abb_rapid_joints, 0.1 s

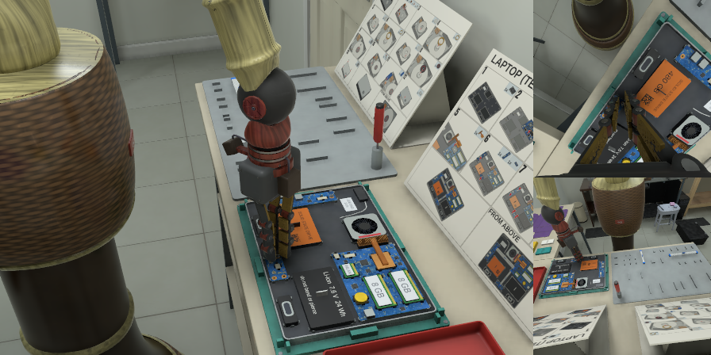R joints 32 24 55 84 0 18 15, 445 -257 889, 0 0 -100, 73 69 0, 12. Torso joints 410. Camera 384 -1005 1539, 6 82 -56, 99 -10 -5
MoveAbsJ [31.9,23.7,54.9,83.6,-0.1,17.5,14.7], vmax, fine, tool0;
g_MoveTo 11.7;
Set_torso [410.1];

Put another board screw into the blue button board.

MoveAbsJ [31.7,22.4,54.6,84.6,0.0,18.2,14.6], vmax, fine, tool0;
g_MoveTo 14.9;
